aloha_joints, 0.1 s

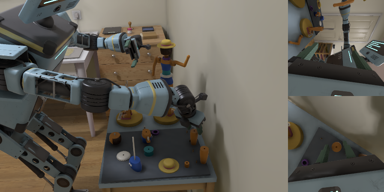R joints 114 21 -99 43 107 -56 -32, 739 -191 87, 28 31 -91, 75 -66 0, 44. L joints 53 61 -22 97 149 -81 -6, 442 271 243, -12 -99 -6, -22 -4 97, 110. Torso joints 354. Base. Camera 595 -1066 741, -6 87 -49, 100 4 -5
[0.930, 1.067, -0.386, 1.687, 2.605, -1.407, -0.106, 1.00, 1.987, 0.360, -1.730, 0.744, 1.869, -0.971, -0.556, 0.40, 0.354, 0.000, 0.000, 0.000]

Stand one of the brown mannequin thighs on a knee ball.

[0.929, 1.068, -0.386, 1.687, 2.606, -1.407, -0.106, 1.00, 1.947, 0.339, -1.715, 0.697, 1.864, -0.952, -0.589, 0.40, 0.354, 0.000, 0.000, 0.000]
